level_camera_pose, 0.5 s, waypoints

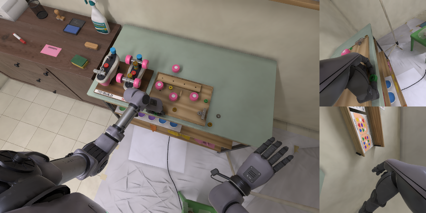R 369 570 44, 82 44 37, 18 -80 57, 96, tips 15 -12 123, 26 105 124, 5 106 125, -16 106 122, -40 102 103. L -22 872 295, 0 100 0, -100 0 5, 9, tips 16 -29 108, 22 -62 109, 5 -43 74, -11 -40 66, -27 -38 59. Base. Head 33 69. Camera 869, 0 93 36, 100 0 0
R592642261582544537518420557096t500500500i500500500m500500500r500500500l500500500 L495718324500600500400500505009t500500500i500500500m500500500r500500500l500500500 B500500500 E500500

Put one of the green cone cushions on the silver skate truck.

L495718324500600500400500505003t501496499i500504498m500500497r500500498l500500498 E499500
